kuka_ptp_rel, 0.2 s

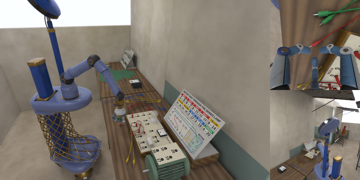R joints 14 51 -8 95 11 35 -31, 524 -166 51, -1 0 -100, 100 5 -1, 29, tips 0 -22 133, 19 11 133, -19 11 133. Torso joints 585. Base. Camera 674 -1172 909, -3 88 -48, 100 3 1

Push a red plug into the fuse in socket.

PTP_REL {A1 0.34, A2 0.57, A3 0.12, A4 -0.18, A5 0.04, A6 -0.38, A7 -0.28}
